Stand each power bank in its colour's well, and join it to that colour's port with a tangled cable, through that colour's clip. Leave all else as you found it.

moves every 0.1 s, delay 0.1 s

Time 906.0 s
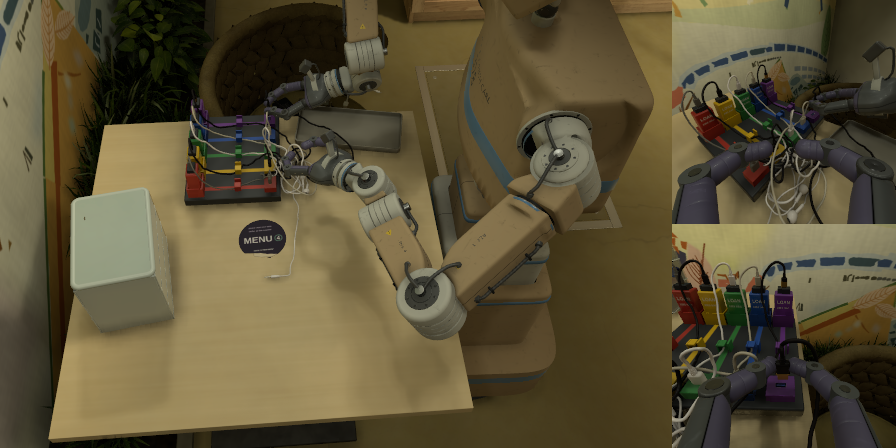C555 R463763512408538494494501600008t500486645i500511645e514690546 L480749466434531569573501569020t500519630i500482631e538721361

hold
R502501500
R503503499498501500500
R503504499
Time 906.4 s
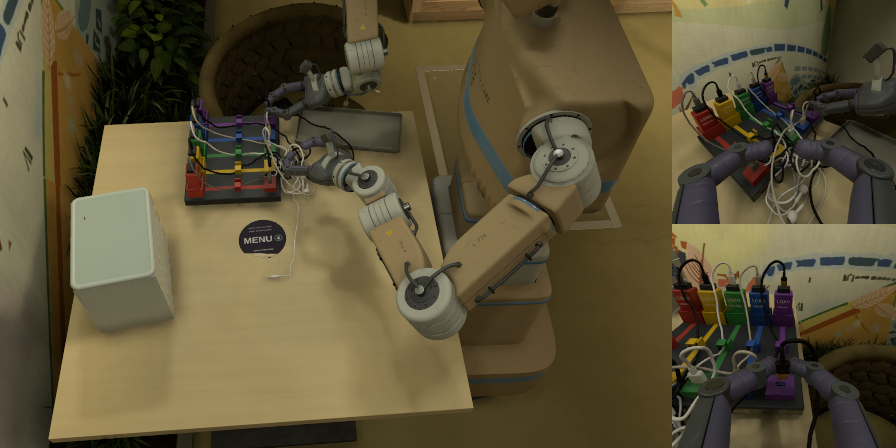C555 R463763512408538494494501600008t500486645i500511645e514690546 L480749466434531569573501569020t500519630i500482631e538721361

R502503500498501500500
R502501500
hold
hold
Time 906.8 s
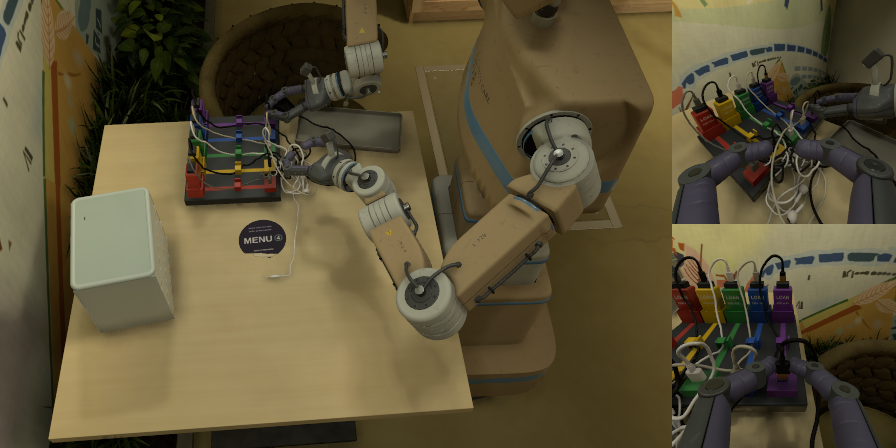C555 R463765511408538495496504600008t500486645i500511645e514692546 L480749466434531569573501569020t500519630i500482631e538721361

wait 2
R502499499
R502500499
R503501500
R503501500
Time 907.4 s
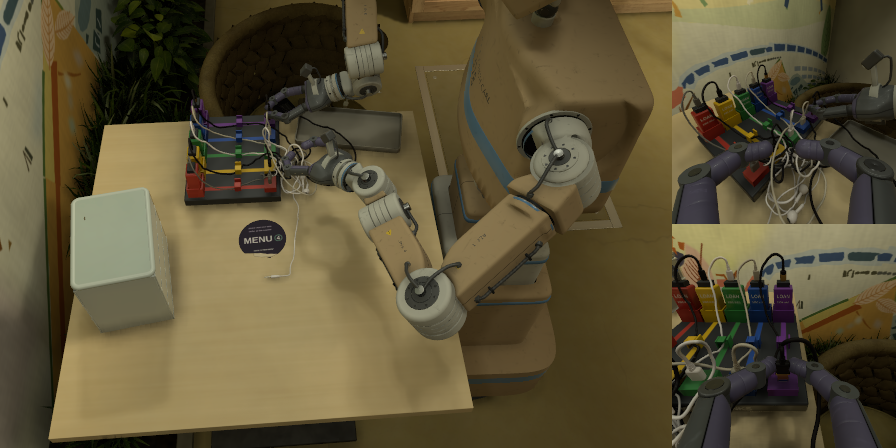C555 R463766511408538495496503600008t500486645i500511645e514692545 L480749466434531569573501569020t500519630i500482631e538721361

R502501500
R502501500
R502501500
R502502500
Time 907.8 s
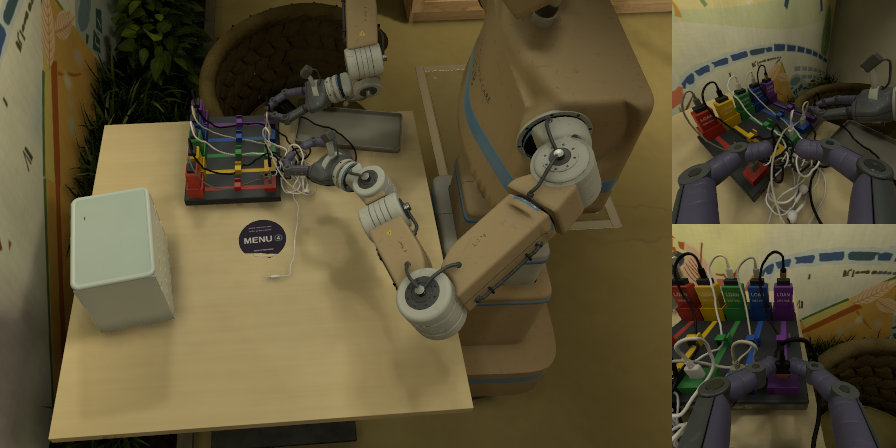C555 R463767511408538495496504600008t500486645i500511645e514692545 L480749466434531569573501569020t500519630i500482631e538721361

R502502500
R503503500
R502498500500500500500
hold
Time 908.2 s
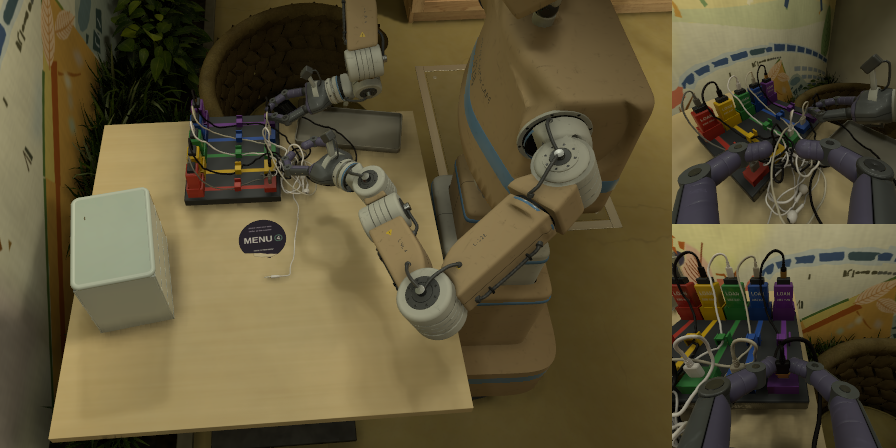C555 R463767511407537495495503600008t500486645i500511645e514692544 L480749466434531569573501569020t500519630i500482631e538721361

hold
hold
hold
hold
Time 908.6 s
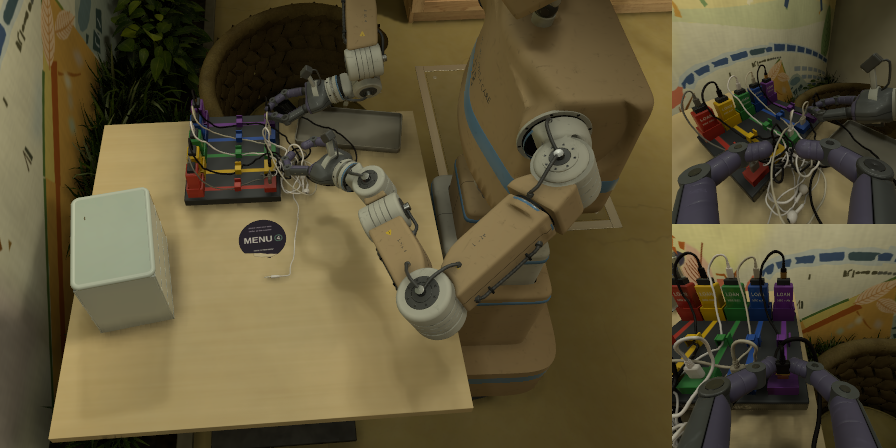C555 R463767511407537494495503600008t500486645i500511645e514692545 L480749466434531569573501569020t500519630i500482631e538721361

hold
R502500500
R503500501
R503501501500500499500
R502503500
R502504500
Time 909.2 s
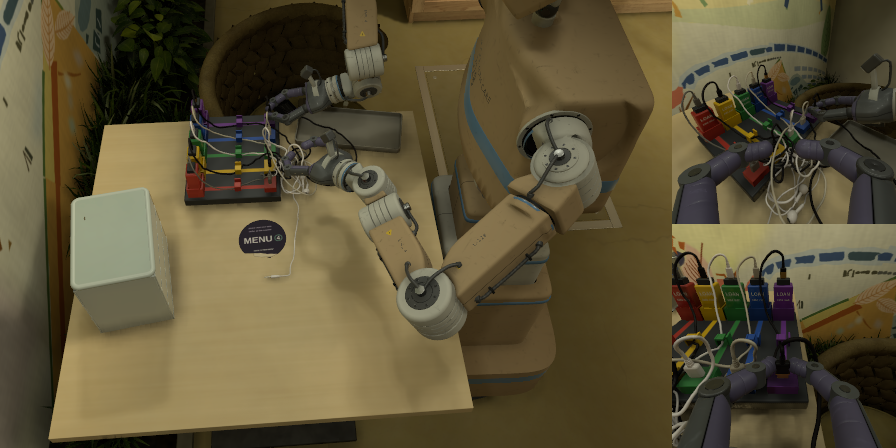C555 R463767511408538494495503600008t500486645i500511645e514692544 L480749466434531569573501569020t500519630i500482631e538721361

R502504501
hold
hold
hold
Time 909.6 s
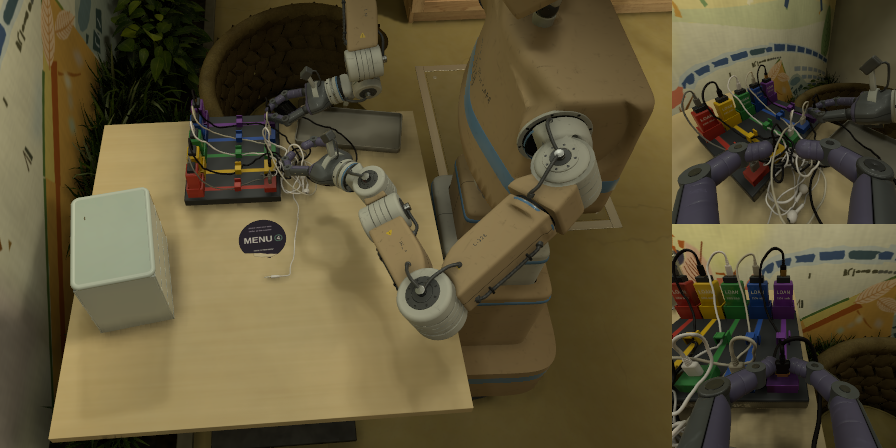C555 R463768511408538494495504600008t500486645i500511645e514692543 L480749466434531569573501569020t500519630i500482631e538721361

R502503500
R502505500
R503506500
R503507501
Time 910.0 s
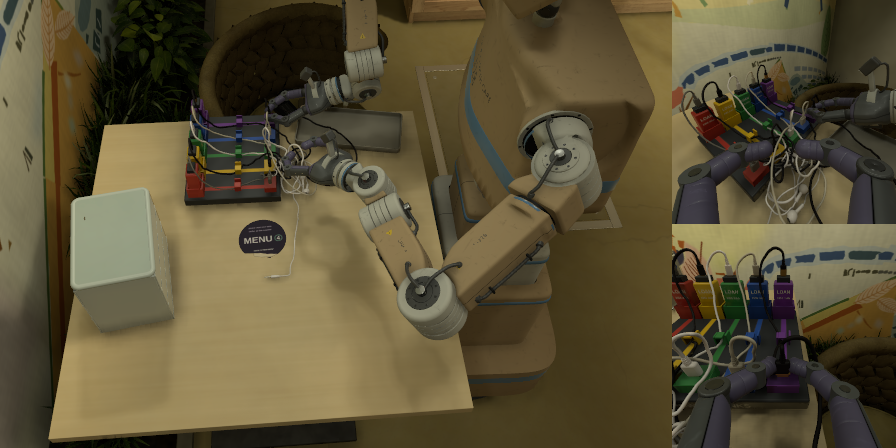C555 R463768511407537494495503600008t500486645i500511645e514692543 L480749466434531569573501569020t500519630i500482631e538721361

R503508501
R503509500500500499500
R503510500
R502506500
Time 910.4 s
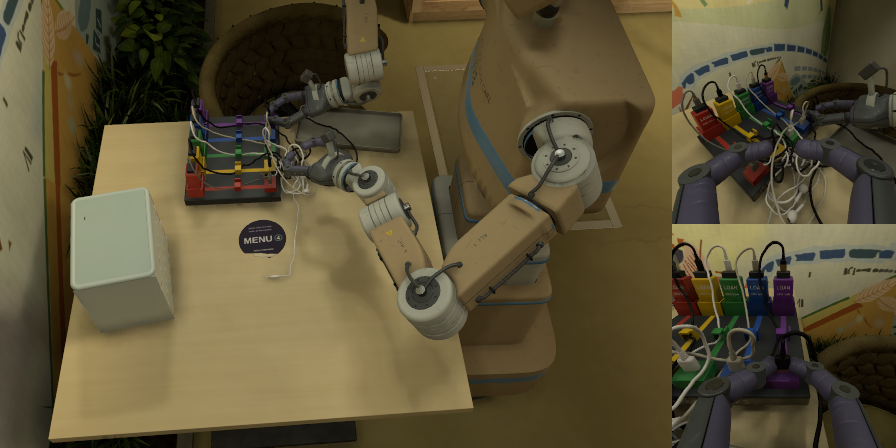C555 R463770511407537494495503600008t500486644i500511645e514693542 L480749466434531569573501569020t500519630i500482631e538721361

R503508500
R503509500
hold
hold
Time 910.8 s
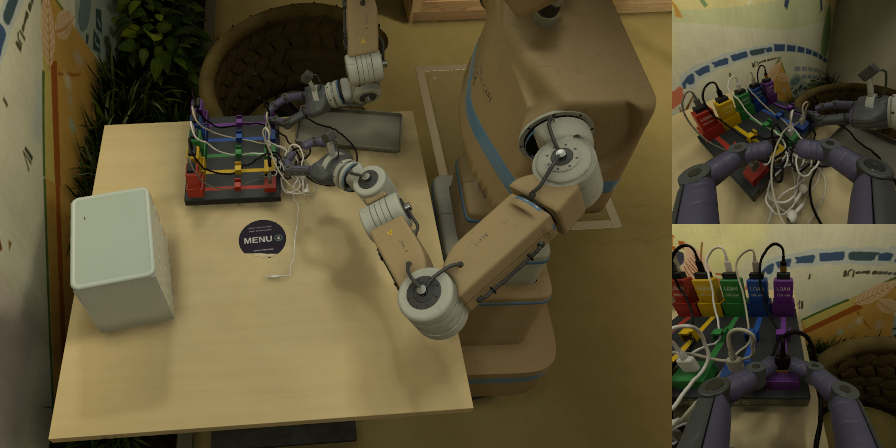C555 R463770511407536494495503600008t500486644i500511645e514693541 L480749466434531569573501569020t500519630i500482631e538721361

R503509500
R503510500
R503511500
R503512500
R500499501500500500500t500536476i500451459
hold
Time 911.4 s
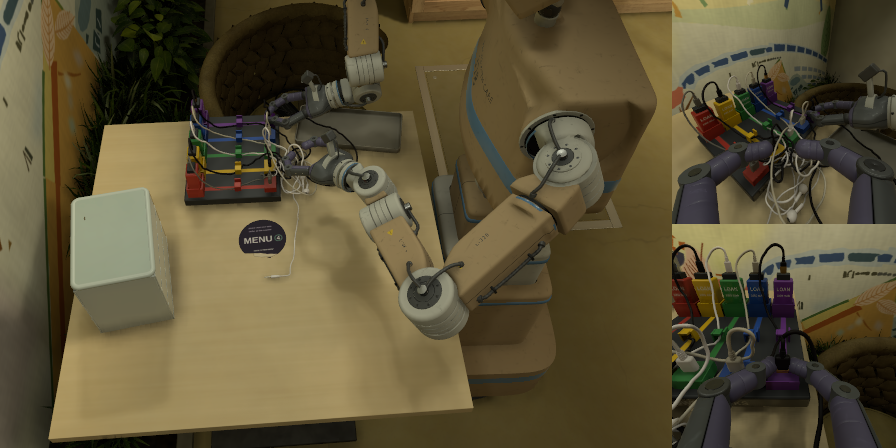C555 R463770511407535495495503600008t500486645i500510645e514694541 L480749466434531569573501569020t500519630i500482631e538721362

hold
hold
hold
hold
R501499500i500452459
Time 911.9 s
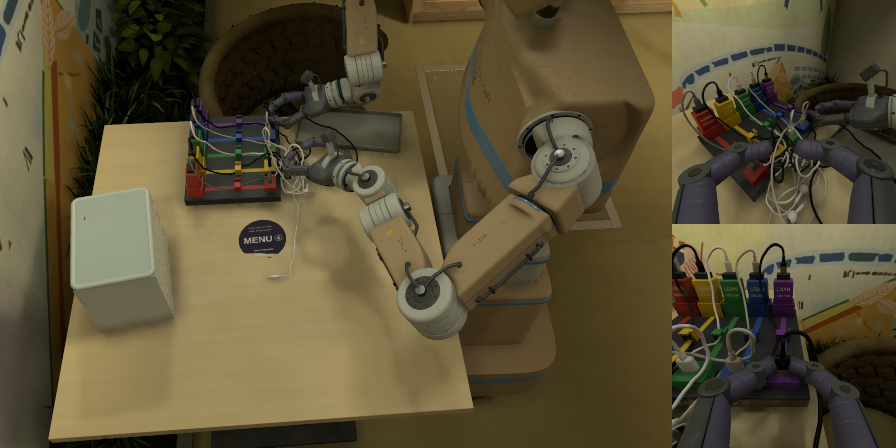C555 R463770511407536494495503600008t500486645i500510645e514694542 L480749466434531569573501569020t500519630i500482631e538721361

R501498500t500529483i500460471
R501497501t500512495i500483491
R502497501t500497501i500505501
Rt500495501i500509501
